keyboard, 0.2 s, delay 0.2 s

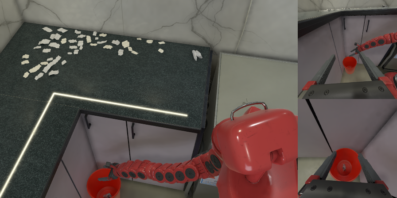R -265 1607 716, -69 69 22, 29 -1 96, 71. L -298 1272 371, 0 37 93, 100 -4 2, 80. Camera 2036, 0 79 62, 100 0 0

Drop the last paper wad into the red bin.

R> z9
